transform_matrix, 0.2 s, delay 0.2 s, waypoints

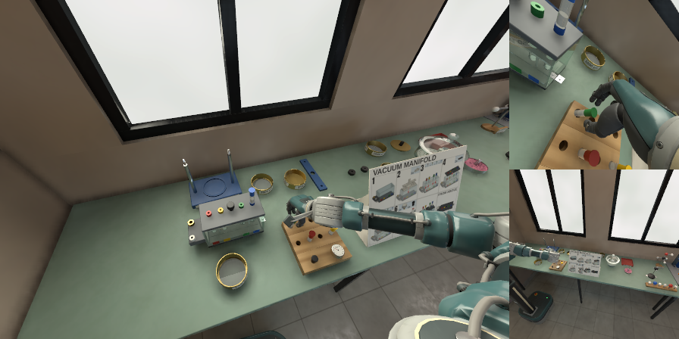R 448 -239 78, -1 1 -100, 100 8 -1, 38, tips 15 21 124, 24 75 125, 6 74 125, -10 40 65, -21 39 59. Base. Head -12 46. Camera 131 -22 702, 68 -14 -72, -21 -98 0
matrix: -0.077 0.997 -0.009 0.448 0.997 0.077 0.006 -0.239 0.007 -0.009 -1.000 0.078; gripper: 0.038; thumb: 0.015 0.021 0.124; index: 0.024 0.075 0.125; middle: 0.006 0.074 0.125; ring: -0.010 0.040 0.065; little: -0.021 0.039 0.059
base: 0.000 0.000 0.000
head: -0.210 0.801

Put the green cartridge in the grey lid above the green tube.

matrix: -0.083 0.997 -0.005 0.448 0.997 0.083 -0.002 -0.239 -0.001 -0.005 -1.000 0.068; gripper: 0.029; thumb: 0.015 0.026 0.124; index: 0.024 0.069 0.125; middle: 0.006 0.069 0.125; ring: -0.011 0.040 0.066; little: -0.021 0.039 0.060
head: -0.206 0.800
